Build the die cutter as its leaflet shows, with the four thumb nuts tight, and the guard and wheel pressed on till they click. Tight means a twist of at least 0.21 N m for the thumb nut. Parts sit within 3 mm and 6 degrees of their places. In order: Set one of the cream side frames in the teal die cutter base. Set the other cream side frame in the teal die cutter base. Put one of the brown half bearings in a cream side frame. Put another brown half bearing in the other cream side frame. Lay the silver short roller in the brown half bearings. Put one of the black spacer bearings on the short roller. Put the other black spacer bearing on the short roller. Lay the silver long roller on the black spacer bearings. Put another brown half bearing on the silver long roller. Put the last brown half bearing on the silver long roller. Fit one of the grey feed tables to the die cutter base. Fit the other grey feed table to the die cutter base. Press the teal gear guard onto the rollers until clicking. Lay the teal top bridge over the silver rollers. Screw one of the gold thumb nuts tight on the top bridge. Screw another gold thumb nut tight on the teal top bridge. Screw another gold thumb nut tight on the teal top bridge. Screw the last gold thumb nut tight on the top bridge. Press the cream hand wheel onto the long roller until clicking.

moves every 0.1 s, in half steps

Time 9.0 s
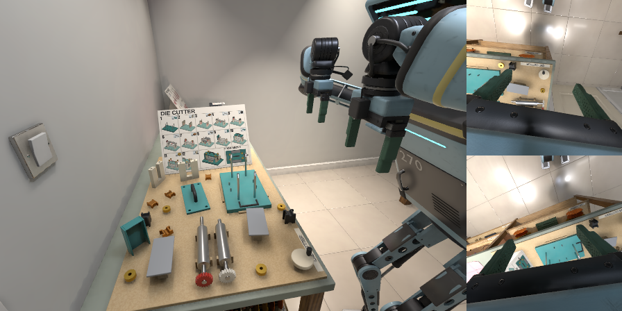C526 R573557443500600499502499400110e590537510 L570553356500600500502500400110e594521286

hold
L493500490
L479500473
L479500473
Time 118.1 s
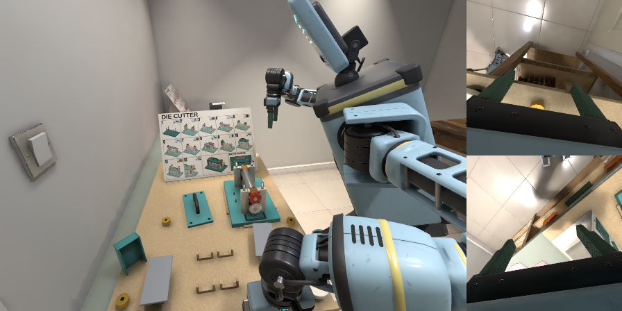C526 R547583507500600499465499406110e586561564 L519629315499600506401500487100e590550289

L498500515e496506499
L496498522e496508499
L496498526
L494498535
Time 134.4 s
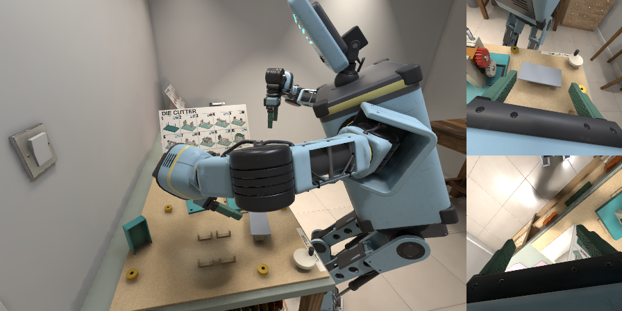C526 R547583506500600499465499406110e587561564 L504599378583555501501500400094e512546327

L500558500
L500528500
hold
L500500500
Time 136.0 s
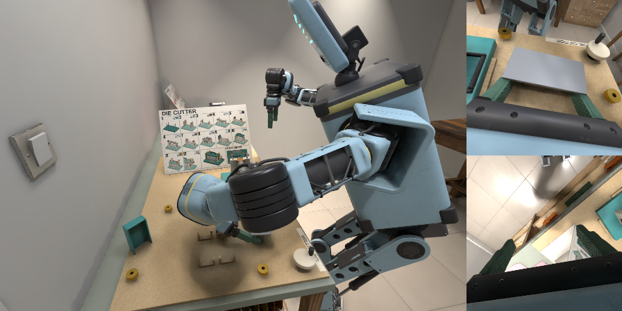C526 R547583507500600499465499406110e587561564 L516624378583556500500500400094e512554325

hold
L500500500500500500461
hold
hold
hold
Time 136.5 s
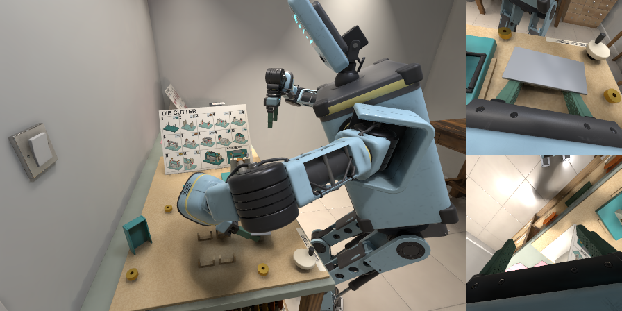C526 R547583507500600499465499406110e587561564 L516624379583556500501500400068e512554325

hold
hold
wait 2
L498474501
L498446501
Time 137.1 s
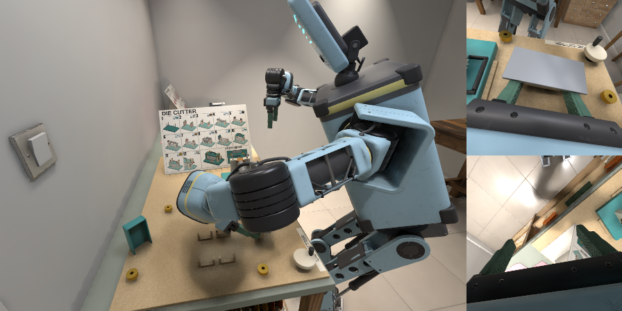C526 R546583507500600499465499406110e587561564 L516620379583556500501500400067e513553325

L500420500
L502402499
L500390500
L499386504
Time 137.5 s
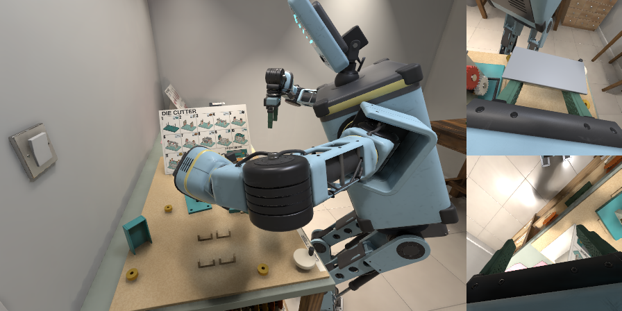C526 R547583507500600499465499406110e587561564 L516598379582557501501500400067e517547320

L493388517499496498500e505462503
L486398536499494498500e491462519
L474422565499494498500e472464546
L464450588499494498500e459468569
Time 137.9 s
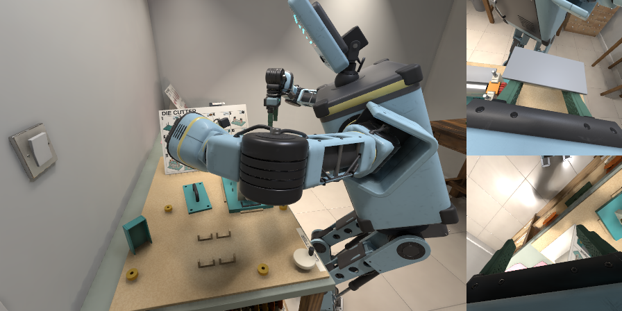C526 R547583506500600499465499406110e587561564 L513579386583556503504500400067e515539324

L457476603502492499500e453474586
L456494608502492499500
L456502610500492500500
L456506608500494500500
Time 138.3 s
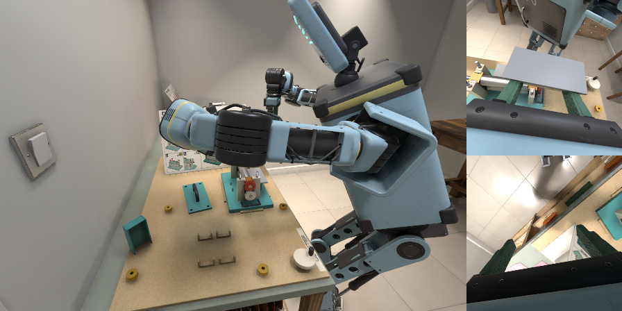C526 R547583507500600499465499406110e586561564 L502576413583556508510500400067e505536344

L457522605500494500500
L460544596501492502500
L471576570501492502500
L484602543500494500500
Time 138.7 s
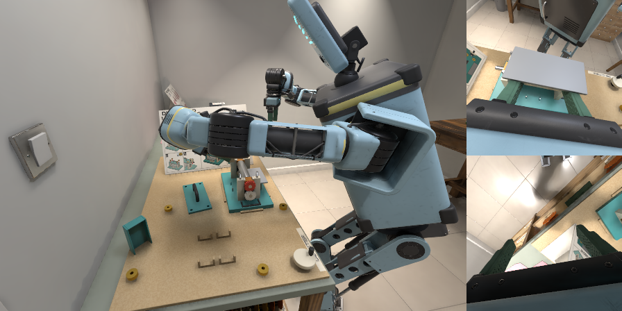C526 R547583507500600499465499406110e586561564 L495588431582556512514499401067e499542364

L491614518500496500500
L497612503
L500592500
L500566500
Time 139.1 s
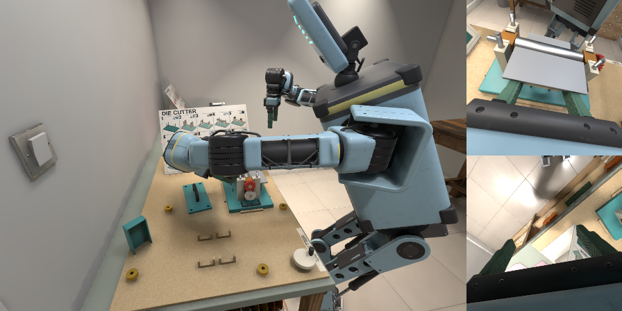C526 R547583507500600499465499406110e587561564 L494608432582556513516500401067e498555369

L499534498
hold
hold
L500500500
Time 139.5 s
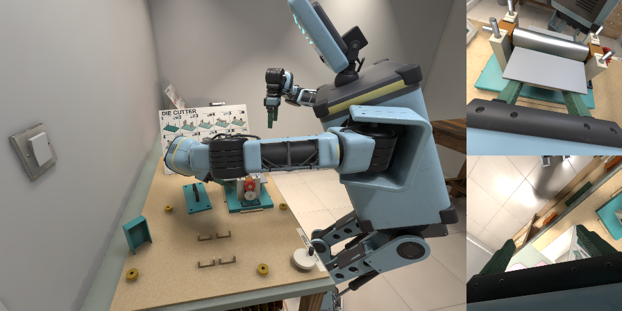C526 R547583507500600499465499406110e587561564 L494612432582556513516500401067e498558369

L500502500
L504510501
L509518501501500497500
L507522502
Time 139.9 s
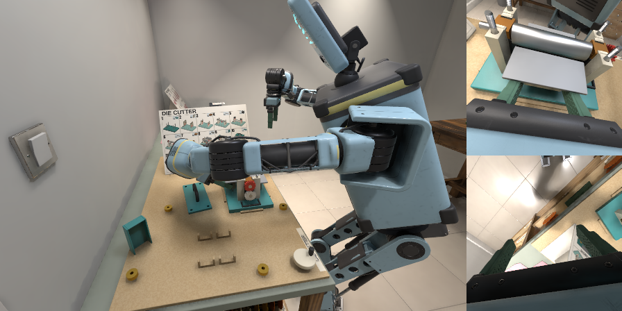C526 R547583507500600499465499406110e587561564 L496615432582555513516500401067e498559369

L503518501
L500510500
hold
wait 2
L500504500
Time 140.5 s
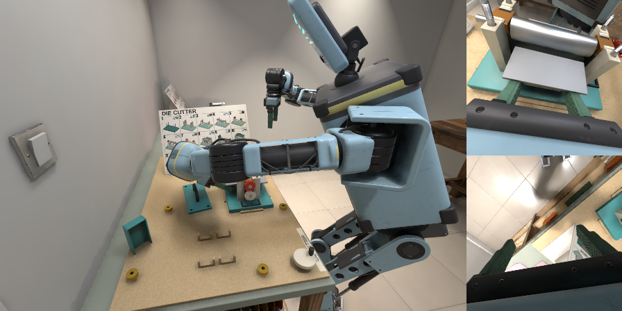C526 R547583507500600499465499406110e587561564 L496617433582555513516500401067e498561369

L500510500
L500512500e499502509
L500510500
L500506500
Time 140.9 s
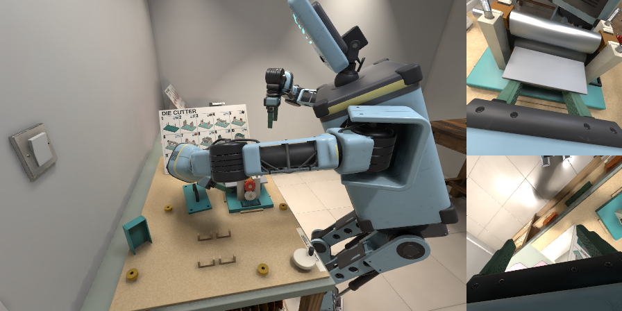C526 R547583507500600499465499406110e587561564 L496619433582555513516500401067e498561370

hold
hold
L500500500
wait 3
L500500500500500500515
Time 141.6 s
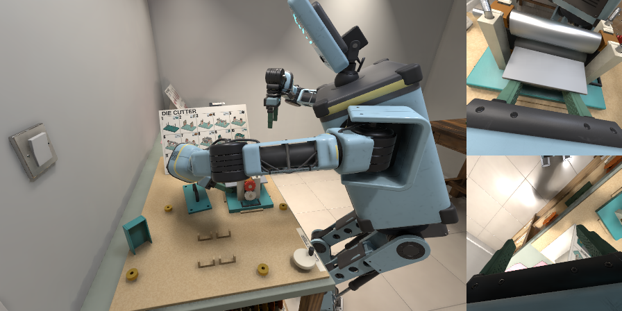C526 R547583507500600499465499406110e587561564 L496619433582555513516500401067e498561370

hold
hold
hold
L497500499
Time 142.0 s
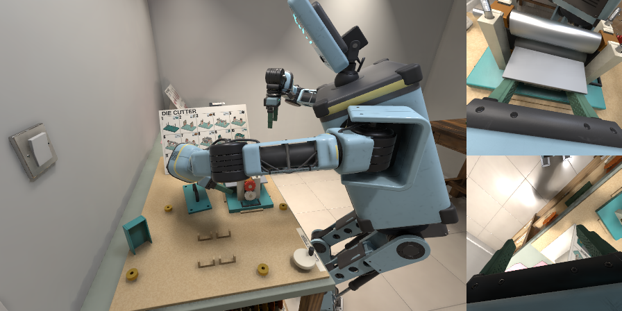C526 R547583507500600499465499406110e587561564 L496619433582555513516500401082e498561370

L476490497
L450478493500502500500
L431456488499510511500
L428434484496520522500
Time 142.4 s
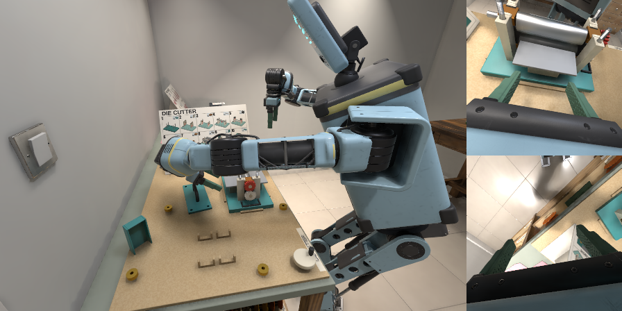C526 R546583507500600499465499406110e587561564 L484612430580560509510501401082e498560376

L444412480497526530500e501432529
L463402474500530534500e505412494
L457424448502530535500e506422471
L439462418502530535500e506448458
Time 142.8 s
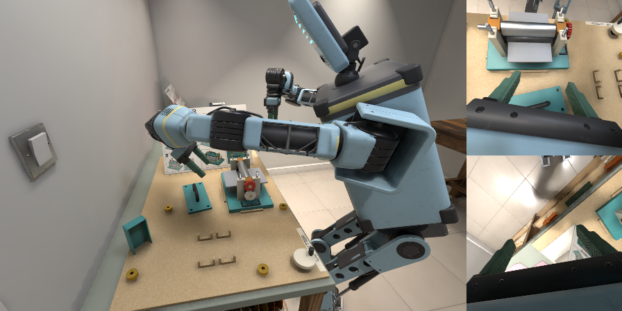C526 R547583507500600499465499406110e587561564 L475595424565576495491501400082e498544377

L428490401504530534500e505464448
L425500400506530534500
L423504400509530535500
L424502402511530534500
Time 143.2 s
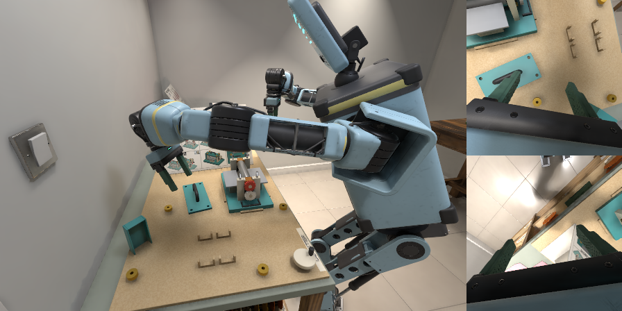C526 R547583507500600499465499406110e587561564 L456594399537592487466500406082e500539365

L424504402512530532500e512490436
L422504403514530531500e514492437
L425502406518530530500e516498436
L426502408518530530500e515506441
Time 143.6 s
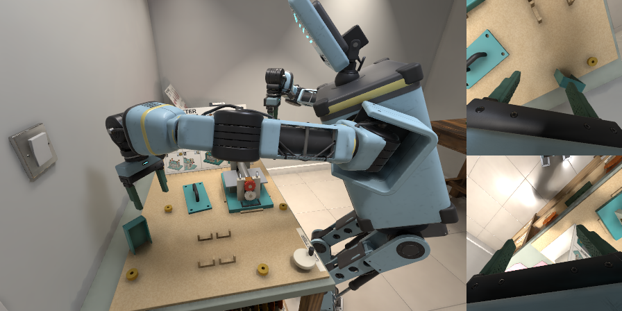C526 R547583507500600499465499406110e587561564 L439595378512599493445501417082e502537351

L438502421516524524500e513510454
L453498443514518519500
L474500468508510512500
L490502488
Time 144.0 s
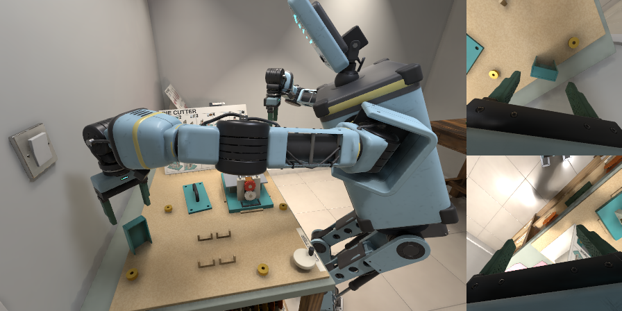C526 R547583507500600499465499406110e587561564 L431595367500600500435500424082e505539343

hold
hold
L501522502
L501542502498502501500
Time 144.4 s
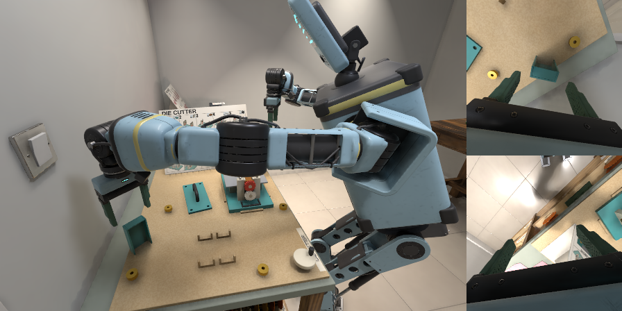C526 R547583507500600499465499406110e587561564 L431598367500600500435500424082e504540343

L502548499
L502544499
L500540500
L501536502
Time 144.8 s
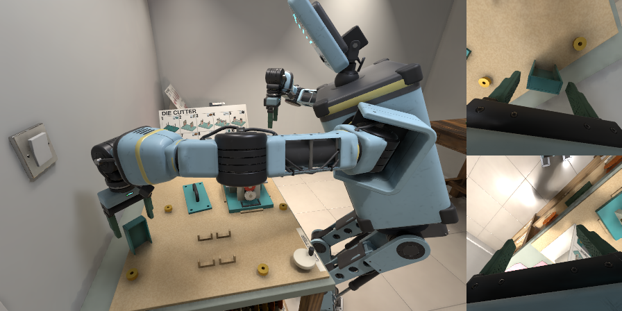C526 R547583507500600499465499406110e587561564 L431607367500600499435499424082e504545342

L501520502
L500506500
hold
L500500500500500500461
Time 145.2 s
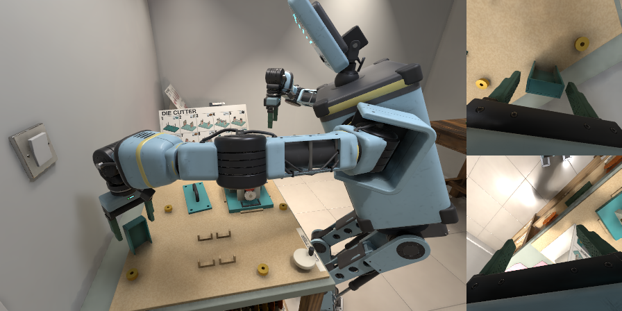C526 R547583507500600499465499406110e587561564 L431609367499600500435499424082e504546342

hold
hold
hold
hold
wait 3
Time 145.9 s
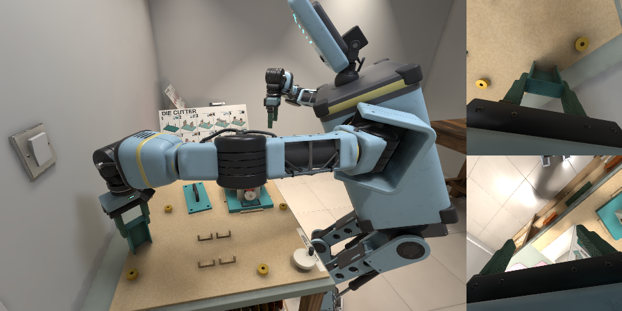C526 R547583507500600499465499406110e587561564 L431609367499600500435499424056e504546342

L502472499
L506444500500504500500e506468494
L523436501500524500500e516462478
L542446500499548498500e525470459
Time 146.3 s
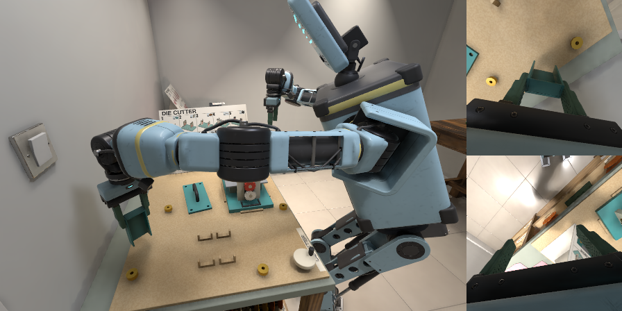C526 R547583507500600499465499406110e587561564 L433600367499600499429499430056e506541339

L553464496502564499500e529482445
L562482498502572499500e536492439
L566494496500576500500e534502441
L568498498499576498500e537506445
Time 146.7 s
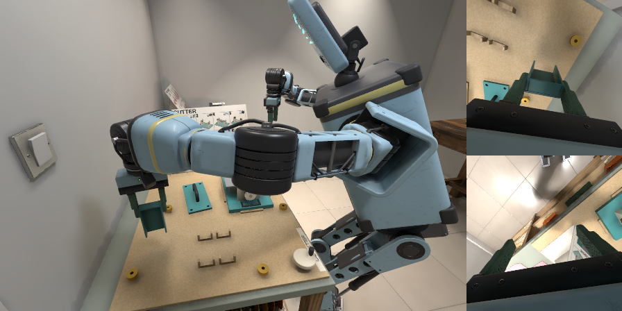C526 R547583507500600499465499406110e587561564 L446595366499600500403499476056e513538326

L568500498499576498500e533506452
L566500498499576498500e535506456
L567500500501576497500
L568500504501576497500
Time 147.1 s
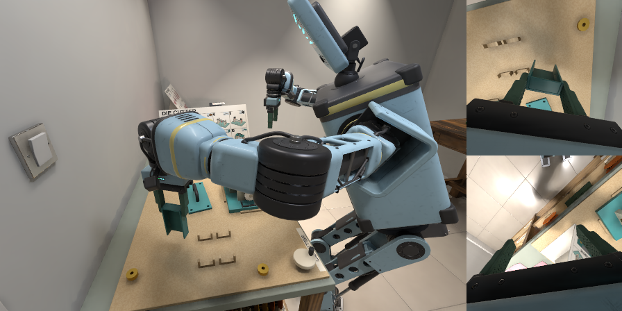C526 R547583507500600499465499406110e587561564 L461595366500600500406500534055e521540316

L567498509500576500500
L565500514500576500500
L564500518500576500500e523506478
L561500523499574498500e516504485
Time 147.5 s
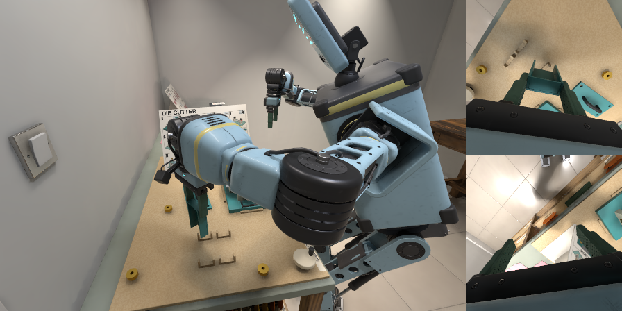C526 R547583507500600499465499406110e587561564 L476595369499600500441500581055e527543310

L561500529499576498500e510504491
L559500534501576497500e506500494
L556498539502576499500e502492499
L553500542500576500500e494494506
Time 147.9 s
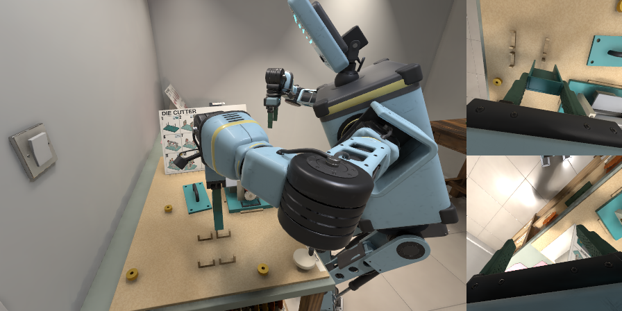C526 R547583507500600499465499406110e587561564 L488595375500600500488500599055e529543309

L550500545500576500500e486492515
L546500549499576498500
L545498551500576500500
L545500551502576499500
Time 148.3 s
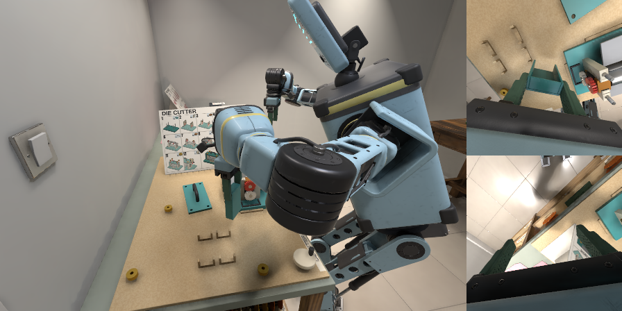C526 R547583507500600499465499406110e587561564 L500595387500600499552501586055e524541313

L543500552502576499500
L543500552500574500500e472476538
L543502552500574500500
L540508548500572500500
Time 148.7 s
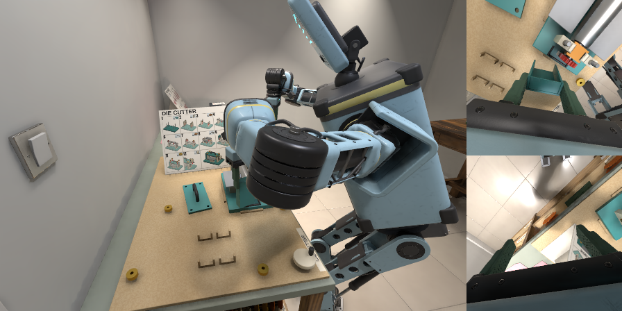C526 R547583507500600499465499406110e587561564 L510595398499600499590501543055e518537321

L530526535499554498500
L517538520499530498500
L509526508502512499500
L503508501
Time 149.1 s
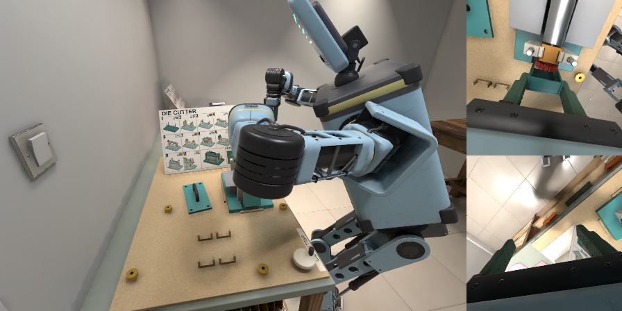C526 R546583507500600499465499406110e587561564 L514601403500600499599500516055e514538326

hold
L500498500500500500500
L499500503
L495500516
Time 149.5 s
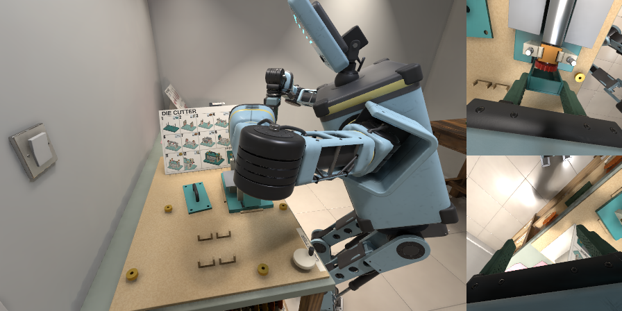C526 R547583507500600499465499406110e587561564 L514601403500600500599500516055e514538326

L492502528
L494506523
L497512511502502499500e495496512
L501514502
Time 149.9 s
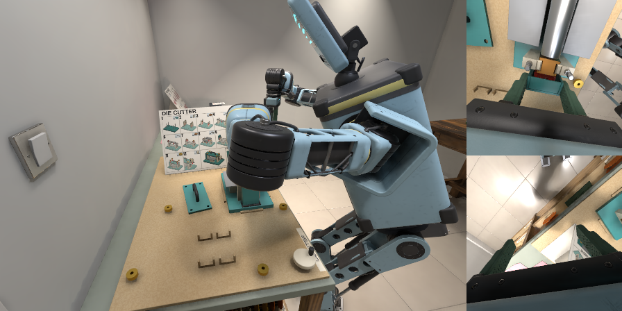C526 R547583507500600499465499406110e587561564 L513602408500600500599500515055e511537331

L500510500500500500500
L500506500
hold
hold
L498502501
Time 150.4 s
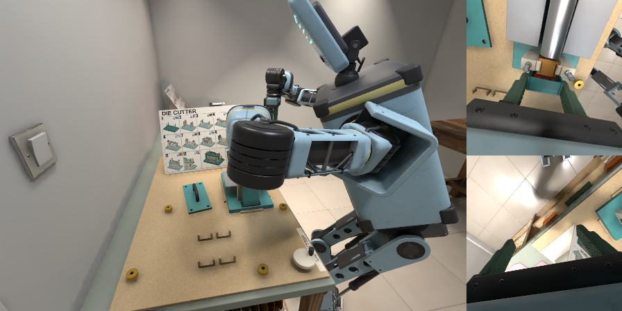C526 R547583507500600499465499406110e587561564 L513604408500600500599500515055e511537331

L498500501
L498498501
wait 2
L498498501500500500517
hold
L500500500
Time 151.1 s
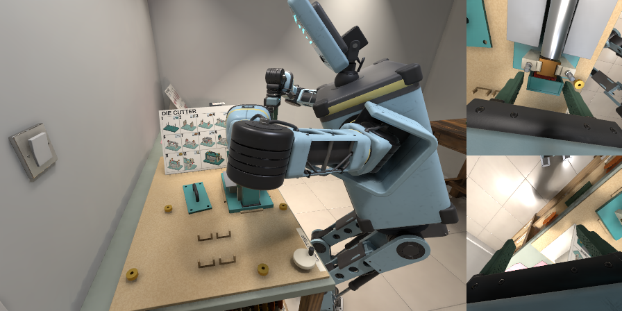C526 R547583507500600499465499406110e587561564 L513603408500600500599500515072e511537331

hold
L502484499500498500500
L500452500
L496438501500482500466
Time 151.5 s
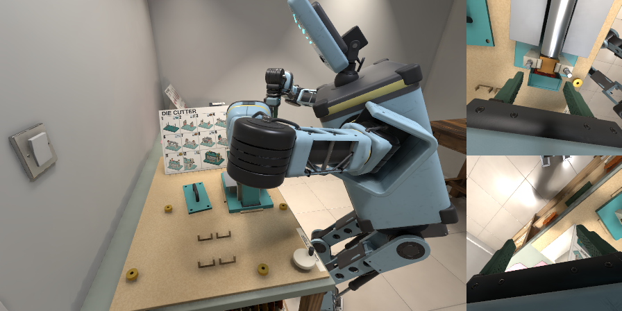C526 R547583507500600499465499406110e587561564 L513598408500600500599500516072e512536330

L490444503500452500500
L477460507499432498500e504474507
L464478513499426498500e499478511
L457492515500426500500e493490519
